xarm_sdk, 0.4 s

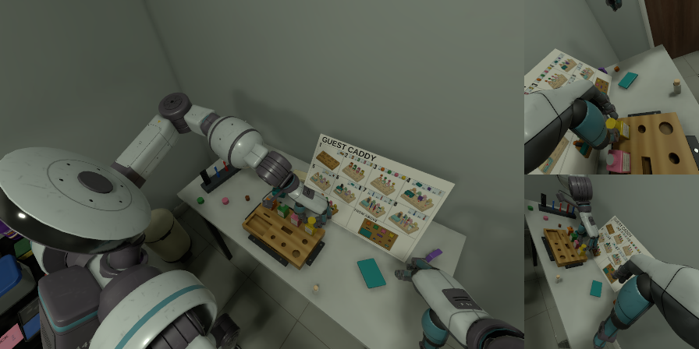R 453 -566 1064, 0 1 -100, 83 56 0, 119, tips 21 -14 152, 30 130 154, 6 130 155. L 589 -245 907, 1 0 -100, -41 91 0, 18, tips 22 -39 152, 34 -77 154, 9 -78 154. Camera 221 -454 1634, 45 50 -74, 63 -76 -13
right.set_servo_cartesian([453.2, -565.8, 1064.0, 179.9, -0.4, 123.8])
right.set_gripper_position(850)
right.move_thumb(21.3, -13.6, 151.9)
right.move_index(29.9, 129.6, 153.6)
right.move_middle(5.8, 130.3, 154.5)
left.set_servo_cartesian([588.6, -245.2, 906.8, 180.0, 0.6, -155.7])
left.set_gripper_position(131)
left.move_thumb(22.2, -38.6, 152.4)
left.move_index(33.6, -76.8, 154.1)
left.move_middle(9.2, -78.0, 154.0)

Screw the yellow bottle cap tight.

right.set_servo_cartesian([453.6, -565.6, 1064.3, 180.0, -0.4, 123.8])
right.move_thumb(21.2, -13.5, 151.9)
right.move_index(30.0, 129.5, 153.6)
left.set_servo_cartesian([589.9, -244.7, 906.8, 180.2, 0.0, -187.5])
left.set_gripper_position(28)
left.move_thumb(22.6, -50.4, 149.2)
left.move_index(32.5, -70.3, 152.3)
left.move_middle(9.0, -73.2, 151.9)
